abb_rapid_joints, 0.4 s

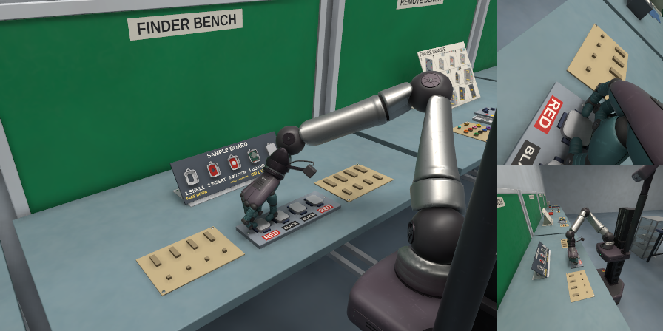R joints 47 52 78 109 -24 44 -58, 437 162 18, 0 -1 -100, -1 100 -1, 18, tips 17 23 107, 17 68 107, 6 44 64, -10 41 58, -22 41 52. Torso joints 523. Base. Camera -222 682 625, 72 -53 -46, -60 -80 -1
MoveAbsJ [47.3,52.2,77.9,109.4,-23.6,44.0,-57.6], vmax, fine, tool0;
g_MoveTo 18.4;
Set_thumb [16.9,22.6,107.1];
Set_index [17.2,67.7,107.2];
Set_middle [6.3,44.4,64.3];
Set_ring [-9.7,41.4,57.7];
Set_little [-21.8,41.1,52.0];
Set_torso [523.0];
Set_base [0.0,0.0,0.0];

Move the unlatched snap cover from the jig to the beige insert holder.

MoveAbsJ [47.4,51.8,78.3,109.3,-23.3,44.3,-57.5], vmax, fine, tool0;
g_MoveTo 3.5;
Set_thumb [16.2,25.1,105.4];
Set_index [17.2,64.9,106.1];
Set_middle [6.3,44.5,64.4];
Set_ring [-9.8,41.2,58.0];
Set_little [-21.2,40.3,52.6];
